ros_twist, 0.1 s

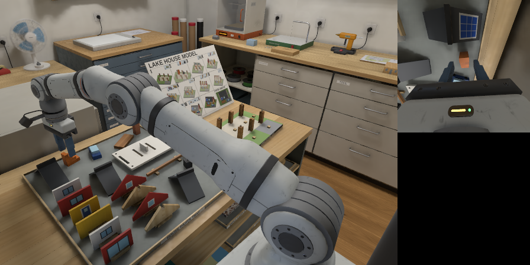R 789 178 63, 0 0 -100, 97 24 0, 47. Base. Camera -56 345 585, 63 -57 -52, -67 -74 1

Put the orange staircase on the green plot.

twist: {linear: {x: -0.005, y: 0.005, z: -0.096}, angular: {x: 0.00, y: 0.00, z: 0.00}}
gripper: {position: 0.047}
cmd_vel: {linear: {x: 0.000, y: 0.000}, angular: {z: 0.00}}
